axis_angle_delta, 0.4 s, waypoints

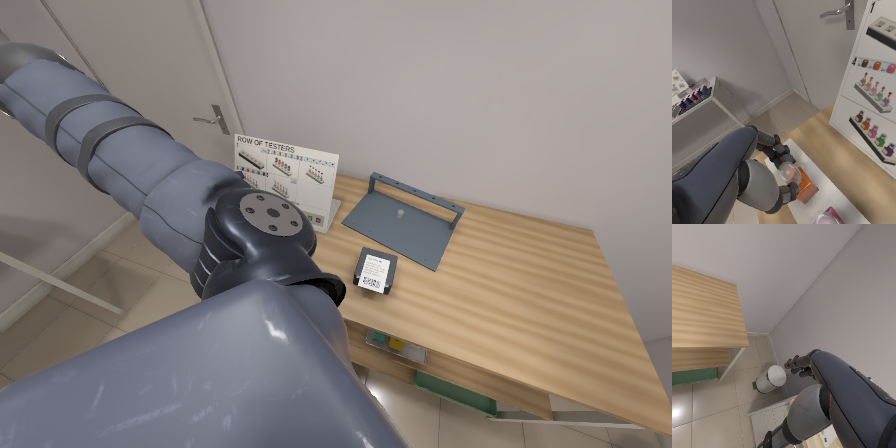R 351 -437 525, 0 0 -100, 100 0 0, 96, tips 15 -12 123, 21 106 124, 4 106 125, -13 107 122, -28 104 102. L -18 684 136, 14 14 -98, 59 -81 -3, 24, tips 16 -27 125, 26 -67 125, 6 -66 126, -10 -43 56, -22 -42 51. Base. Head 63 51. Camera 85 68 725, 29 56 -77, 89 -46 0

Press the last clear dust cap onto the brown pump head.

right position: 0.0 0.0 0.0
left position: 2.4 -1.0 3.9; gripper: 4.0; thumb: 0.0 0.8 0.0; index: -0.1 -0.8 0.0; middle: 0.0 -0.9 0.0; ring: 0.0 0.2 0.5; little: 0.0 0.2 0.5
base: 0.0 0.0 0.0
head: -0.1 0.0
